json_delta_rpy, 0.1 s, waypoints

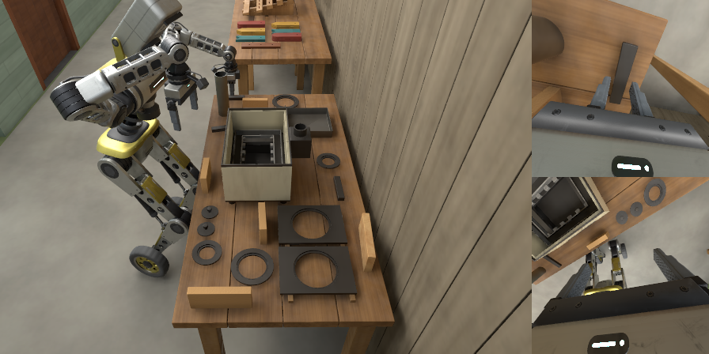R 337 -222 420, 0 0 -100, 0 -100 0, 110. L 170 555 48, 0 0 -100, -31 95 0, 35. Base. Camera 859 -1085 1065, -22 70 -68, 96 29 -1

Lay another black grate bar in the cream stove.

{"right": {"position": {"x": 0.1, "y": 0.1, "z": 0.1}}, "left": {"position": {"x": 0.7, "y": 1.5, "z": -20.3}}, "base": {"forward": -0.3, "left": 0.0, "turn_left": 0.0}}
